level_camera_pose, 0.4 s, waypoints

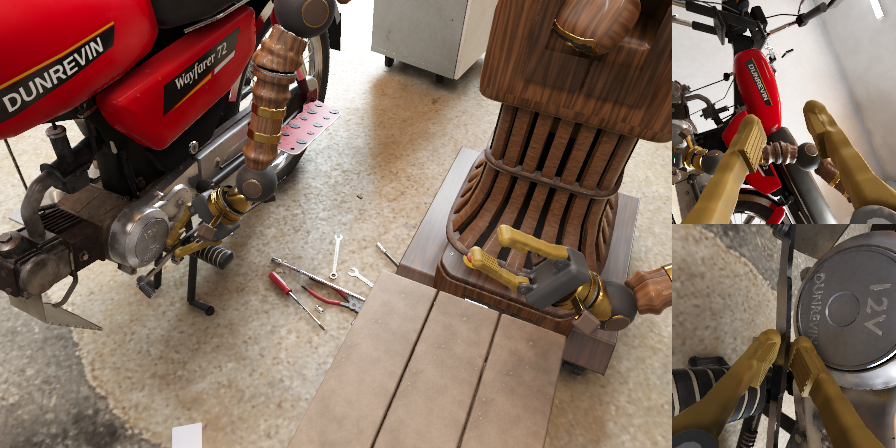R -293 768 678, -75 64 -14, -61 -60 52, 9. L 207 524 458, -86 -50 6, 50 -86 -4, 35. Camera 1064, 0 72 69, 100 -1 0
R427692420425564486439440552009 L552631364414450506550414496035

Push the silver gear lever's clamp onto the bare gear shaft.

R427692420424564486439440552024 L552631365414450505550414496035
